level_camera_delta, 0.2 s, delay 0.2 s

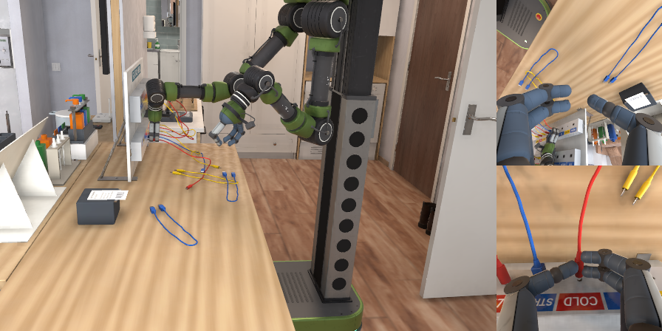R -378 523 1864, -5 100 -2, 19 -1 -98, 3, tips 0 -10 127, 12 10 131, -12 10 131. L -63 394 1395, -25 94 23, -67 0 -74, 21, tips 0 19 130, 12 -19 131, -12 -19 131. Base. Camera 1429, 1 31 95, 100 -5 0

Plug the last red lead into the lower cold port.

R495503499500500501497t500512493i500487491m500488492 L500500500500500500499t500500500i500500500m500500500 B500500500
